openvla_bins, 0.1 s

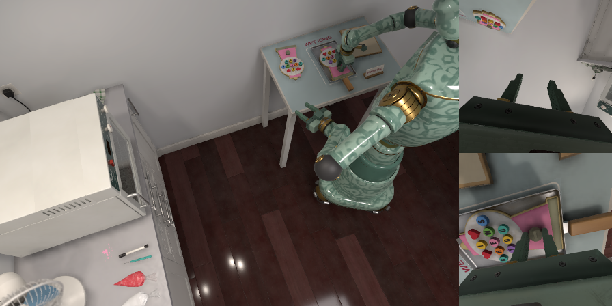R 592 -458 1700, 7 41 91, 30 86 -41, 27. L 334 -200 1453, -61 -58 54, -77 60 -22, 52. Base. Camera 1428, -8 -42 -91

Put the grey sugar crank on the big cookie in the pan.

128 128 130 128 128 128 55 128 128 128 128 128 128 120 128 128 128
